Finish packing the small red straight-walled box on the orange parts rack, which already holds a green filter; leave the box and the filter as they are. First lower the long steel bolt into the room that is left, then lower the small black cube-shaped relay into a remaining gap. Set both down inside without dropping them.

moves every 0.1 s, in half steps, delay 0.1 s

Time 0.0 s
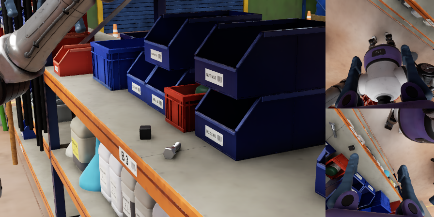C515 R434529546500600500408500538100e468494476 L386522580500600500592500461100e309482598

hold
R502502498500504500500
R506508495500512500493
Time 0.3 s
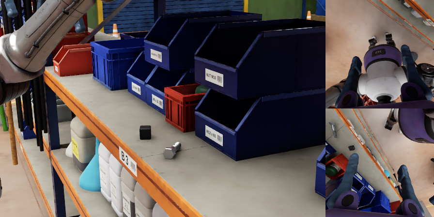C515 R434529546500600500408500540100e468494476 L386522580500600500592500461100e309482598

R509514489500522500500
R515522485500532500493
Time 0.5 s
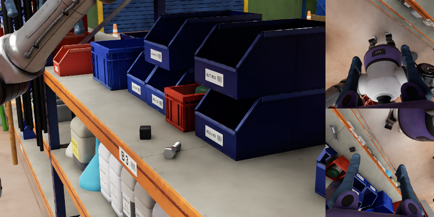C515 R435531545500600500412500547093e469495474 L386522580500600500592500461100e309482598

R518526480502542500500
R522532478502550500493
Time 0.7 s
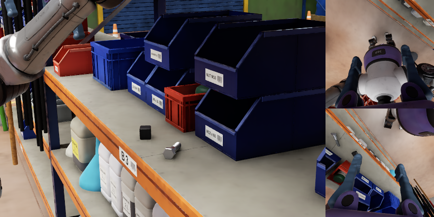C515 R437534542500600501420499560086e470498471 L386522580500600500592500461100e309482598

R524534476500554500500
R524536474500556500492
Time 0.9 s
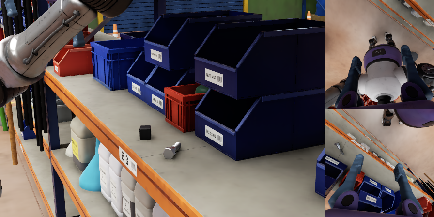C515 R440538540500600501434499575079e471502468 L386522580500600500592500461100e309482598

R524536474502558500500
R526538473502560500493e509544467
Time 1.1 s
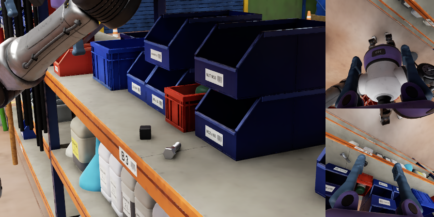C515 R443542537500600502453498588071e472507464 L386522580500600500592500461100e309482598

R526538473500558500500
R526536473500558500493e503544468
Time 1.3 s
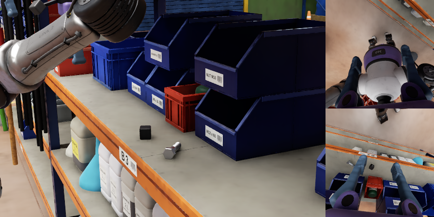C515 R446546534500600502474498596064e474512461 L386521580500600500592500461100e309481598

R526536473500558500500e492536461
R526536473500558500495e469512449
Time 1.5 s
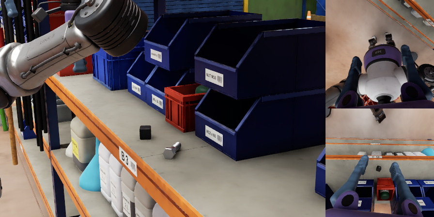C515 R448550531500600502496498600057e473517456 L386522580500600500592500461100e309482598

R530538473502560500500e446492441
R534538475502560500500e447492447
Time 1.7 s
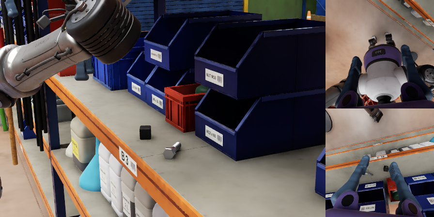C515 R452554528500600503519497598052e467516450 L386522580500600500592500461100e309482598

R542536480502558500500e456494460
R551536483502558500500e459490470
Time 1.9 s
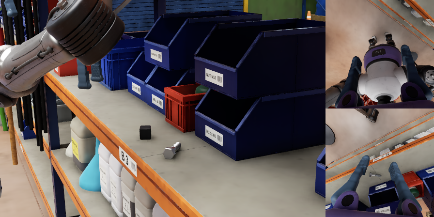C515 R456558526501600504541496591052e463516445 L386521580500600500592500461100e309482598

R555538485500558502500e464484477
R557538486502558502500
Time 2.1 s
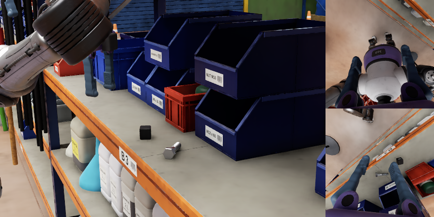C515 R462563524501600504560497580052e458514442 L386522580500600500592500461100e309482598

R561536488502558500500
R563536488502558500500
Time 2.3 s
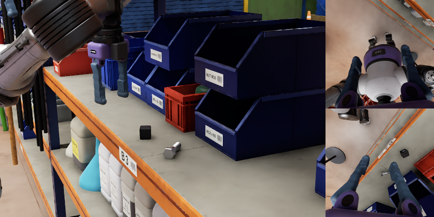C515 R469567523501600505577496564052e456512441 L386522580500600500592500461100e309482598

R561538488502558502500
R561536488502558502500
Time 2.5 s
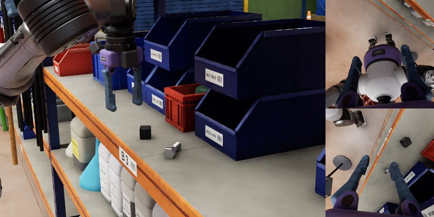C515 R476571521501600505589497545052e455511441 L386522580500600500592500461100e309482598

R561536490502558502500
R561536490502558502500
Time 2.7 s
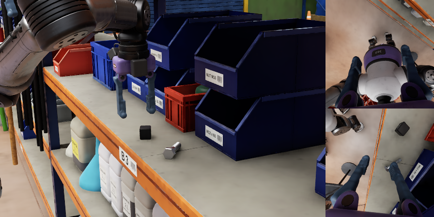C515 R483575520501600506597498524052e455509442 L386521580500600500592500461100e309482598

R561536488502558500500
R559536488502556500500
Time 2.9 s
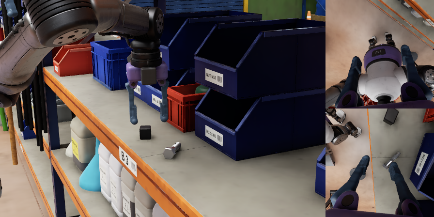C515 R490579519502600506600498502052e456508444 L386522580500600500592500461100e309482598

R549530491502546502500
R538524494502536502500
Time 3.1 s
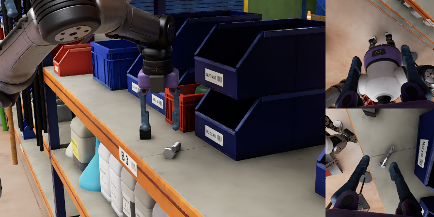C515 R495583518502600507599499483052e458508446 L386522580500600500592500461100e309482598

R526516495500526500500
R518510496500516500500
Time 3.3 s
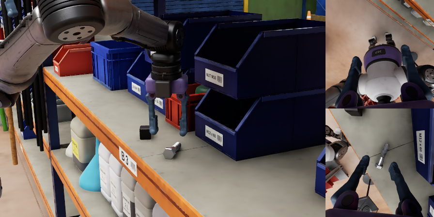C515 R499585517502600506596500472052e459508447 L386522580500600500592500461100e309482598

R510504499500508500500
R504502500500504500500
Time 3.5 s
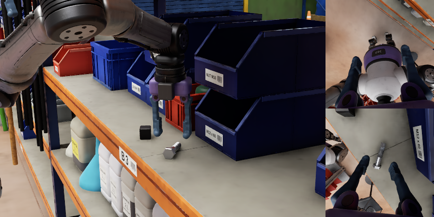C515 R500586517502600507595500469052e460508447 L386522580500600500592500461100e309482598

hold
hold
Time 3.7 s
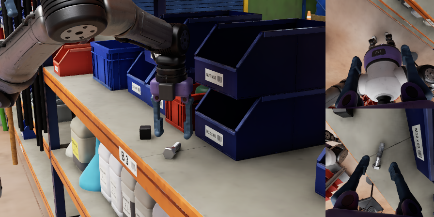C515 R500586517502600506595500468052e460508447 L386522580500600500592500461100e309482598

hold
R500500500
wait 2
R500510500500500500495
R500522500500500500487
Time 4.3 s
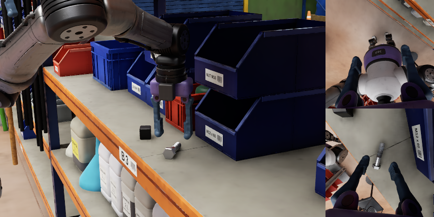C515 R500586517502600507595500468052e460508447 L386522580500600500592500461100e309482598

R498532500
R498538500500500500482
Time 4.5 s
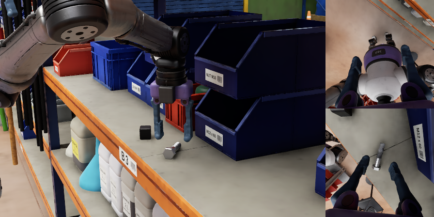C515 R500589517502600506595500468044e461509448 L386522580500600500592500461100e309482598

R500538498
R500532500
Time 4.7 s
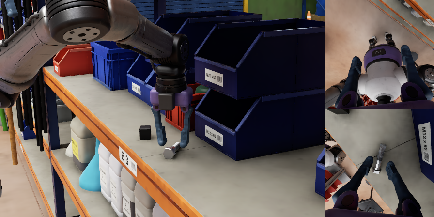C515 R500593517502600506595500468033e462509449 L386522580500600500592500461100e309482598

R500522500
R500514500
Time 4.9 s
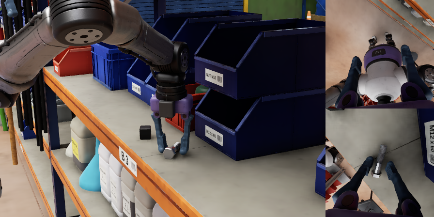C515 R500596517502600506595500468033e463510449 L386522580500600500592500461100e309482598

R500512500500500500497
R500512500500500500490
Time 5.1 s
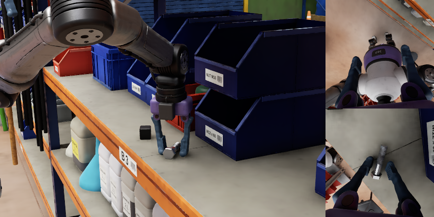C515 R500596517502600507595500468032e463510449 L385521580500600500592500461100e309481598

R502512500500500500469
hold
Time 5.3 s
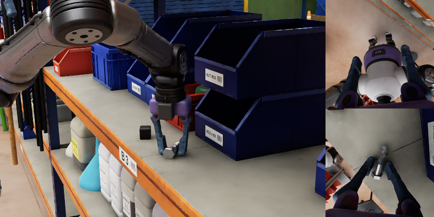C515 R499597517502600506595500468020e463510449 L385522580500600500592500461100e309482598

hold
hold
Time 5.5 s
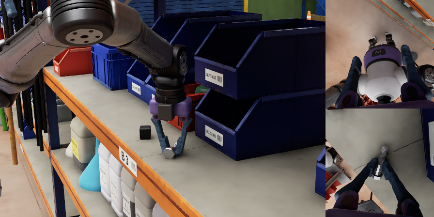C515 R499597517502600507595500468010e463510449 L385522580500600500592500461100e309482598

hold
R501502492500494500500
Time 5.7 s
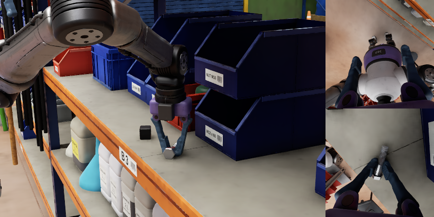C515 R499597517502600506595500468010e463510449 L385521580500600500592500461100e309482598

R500496484500488500500
R499490474500476500500
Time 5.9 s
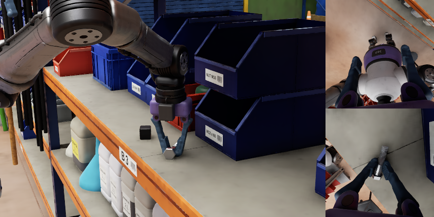C515 R500597516502600507596500473010e462510448 L386522580500600500592500461100e309482598

R497484472500464500500
R499486474500454500500
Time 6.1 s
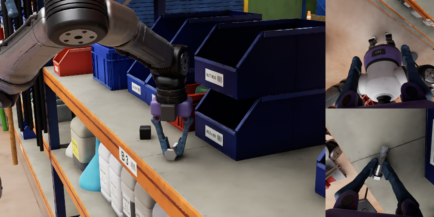C515 R499595512501600507599500486010e459510446 L386521580500600500592500461100e309482598

R500492478500448500500
R501498486500444500500
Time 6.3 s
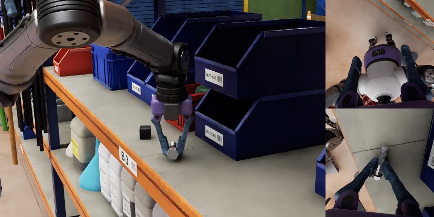C515 R499594510500600507600500506010e458511444 L386521580500600500592500461100e309482598

R501500492498442500500
R502500496498444500500
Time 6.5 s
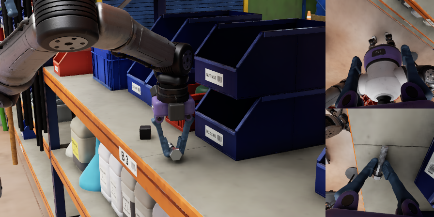C515 R500594509498600507596500528010e458512443 L386521580500600500592500461100e309482598

R502502498500446500500
R502506500500450500500
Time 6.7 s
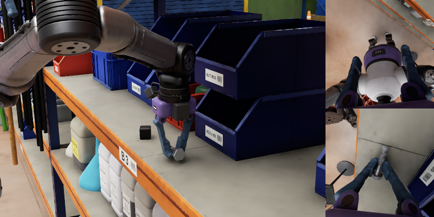C515 R500595509497600506588500547010e459514443 L386522580500600500592500461100e309482598

R502508500500458500500
R500506502500472500500
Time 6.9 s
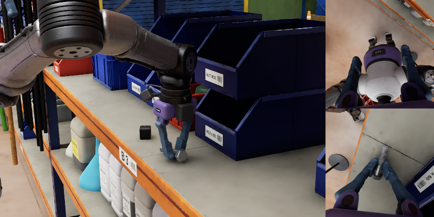C515 R500596509496600505579500561010e460515443 L386521580500600500592500461100e309482598

R500504502500482500500
R500502500
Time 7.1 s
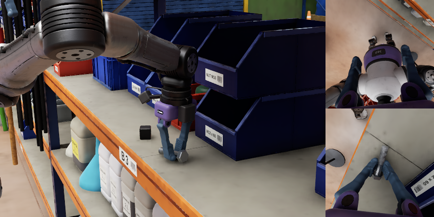C515 R500596509495600505574500567010e460516443 L386522580500600500592500461100e309482598

R500502500500498500500
hold
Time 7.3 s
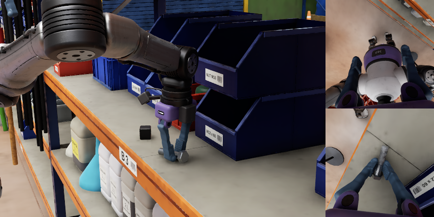C515 R500596509495600505574500567010e460516443 L386521580500600500592500461100e309482598

R500500500
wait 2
R500500500500500500520
hold
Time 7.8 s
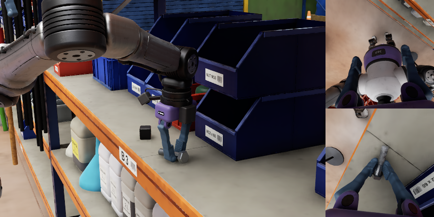C515 R500597509495600505574500567010e460516443 L386522580500600500592500461100e309482598

hold
hold
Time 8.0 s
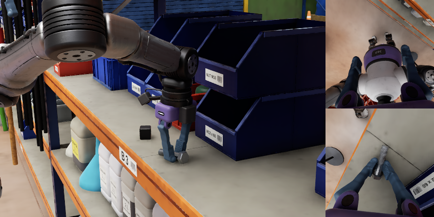C515 R500596509495600505574500567029e460516443 L386521580500600500592500461100e309482598

hold
hold
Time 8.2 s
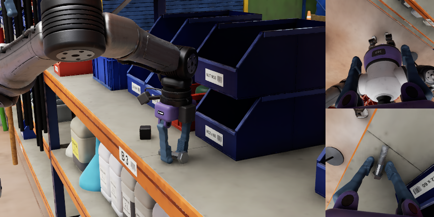C515 R500596509495600505574500567030e460516443 L386522580500600500592500461100e309482598

R500498500
R500490500
R500480500500500498500
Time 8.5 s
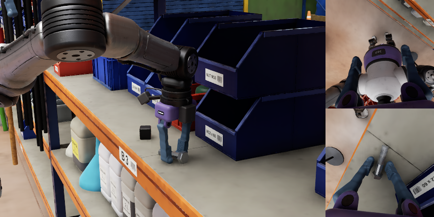C515 R500596509495600505574500567030e460516443 L386522580500600500592500461100e309482598

R500472500496500496500e493498495
R496470504489500491507
